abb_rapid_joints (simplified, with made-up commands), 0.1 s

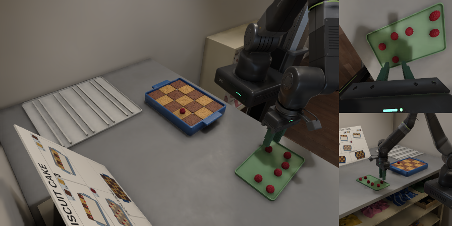R joints -61 41 96 0 43 -26, 333 366 901, 0 0 -100, 100 -5 0, 34. Torso joints 487. Base. Camera 885 628 1419, -40 -66 -64, -87 49 4
MoveAbsJ [-61.5,41.1,96.4,0.1,42.7,-26.0], v10, fine, tool0;
g_MoveTo 34.2;
Set_torso [487.4];
Set_base [0.0,0.0,0.0];

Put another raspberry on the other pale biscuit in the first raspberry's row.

MoveAbsJ [-61.6,43.2,96.3,0.1,40.6,-25.9], v100, fine, tool0;
Set_base [0.1,0.0,0.0];
